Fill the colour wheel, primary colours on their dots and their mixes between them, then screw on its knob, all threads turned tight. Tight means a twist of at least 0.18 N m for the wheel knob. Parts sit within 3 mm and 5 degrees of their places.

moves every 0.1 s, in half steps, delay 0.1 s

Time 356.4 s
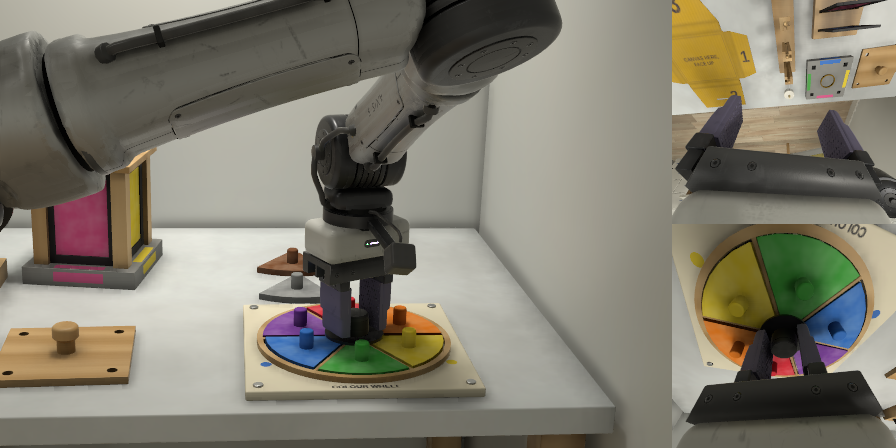C516 R508597495500600500415500447037e523509426 L360534494501600501598499482094e293487445

hold
R500500500500468500500
R500498500500432500500
R500498500500404500500e504510492
R500500500500390500500
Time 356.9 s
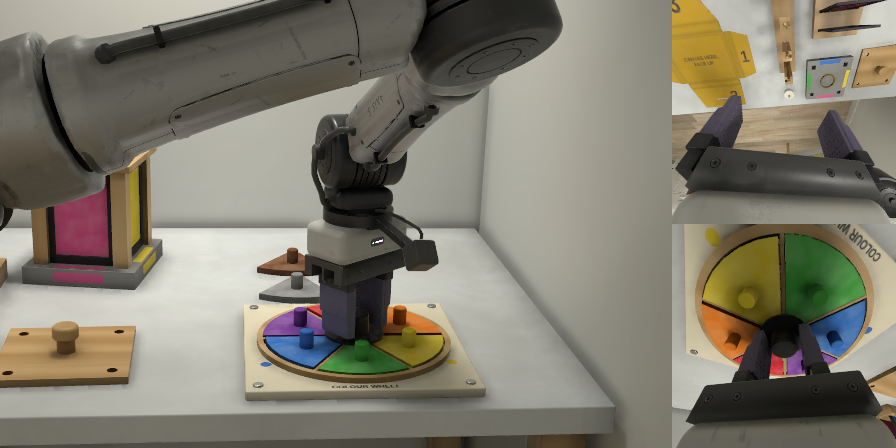C516 R508597495500600500436500423037e523509426 L360534494501600501598499482094e293487445

R500500500500384500500
R502500499500382500500
R500500500500382500500e504512492
R500500500500382500500
R498500501500382500500
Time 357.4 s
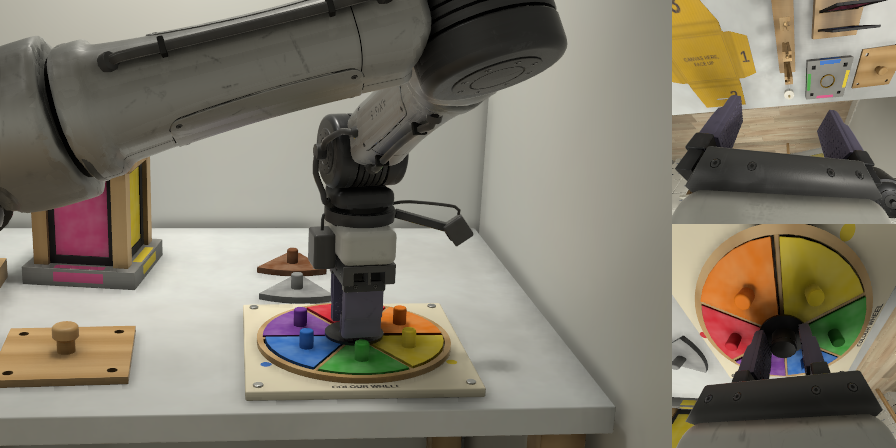C516 R508597495500600500532500405037e524511424 L360534494501600501598499482094e293487445

R500500500500382500500
R500500500500382500500
R502500499500382500500e504512492
R502500499500382500500
R500500500501382502500
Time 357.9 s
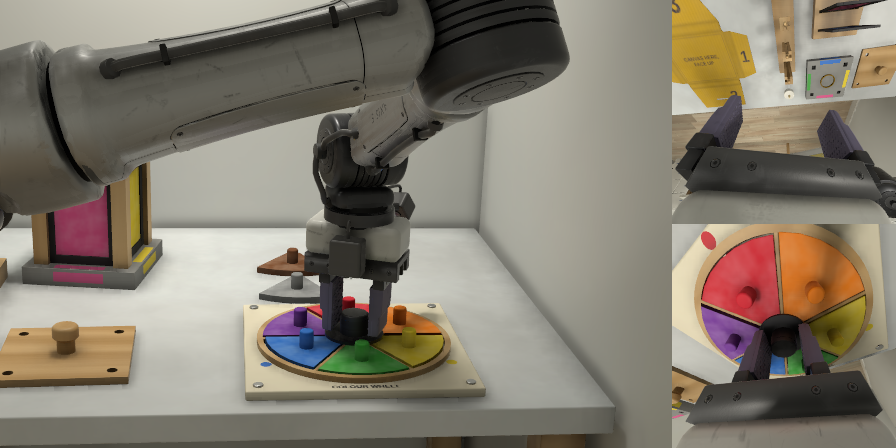C516 R508597494500600500598500481037e525513424 L360534494501600501598499482094e293487445

R500500500500382500500
R500500500500382500500
R500500500500382500500e502506496
R500500500500382500500
R500500500500382500500
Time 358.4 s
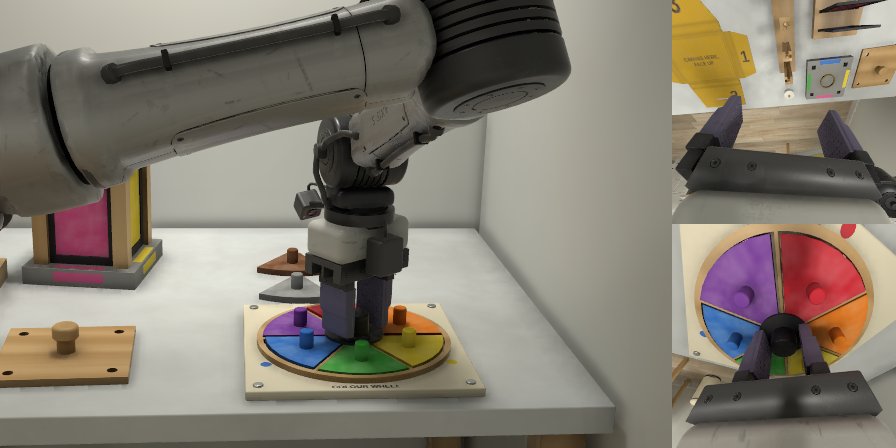C516 R508597494500600500566501575037e525515423 L360534494501600501598499482094e293487445

R500500500500382500500e502506496
R500500500500382500500
R500500500500382500500
R500500500500382500500e502508499
R498500501500384500500
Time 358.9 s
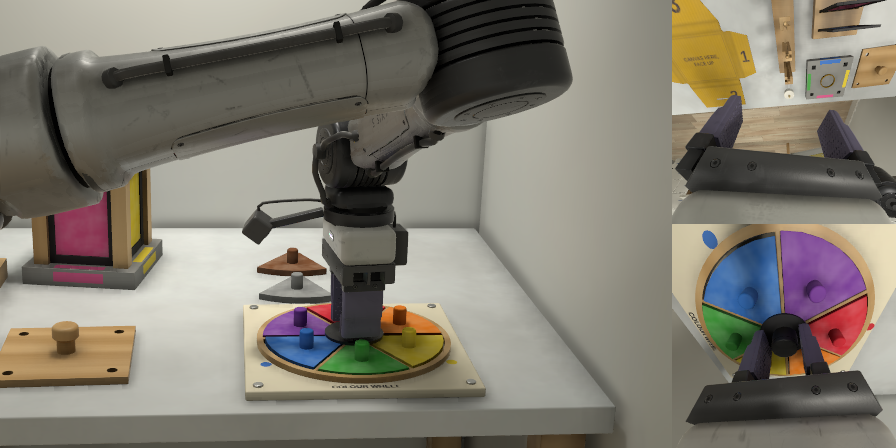C516 R508597494500600500468501595037e526516423 L360534494501600501598499482094e293487445

R498500501500396500500
R500500500500414500463
R500500500500448500500
hold
R500500500
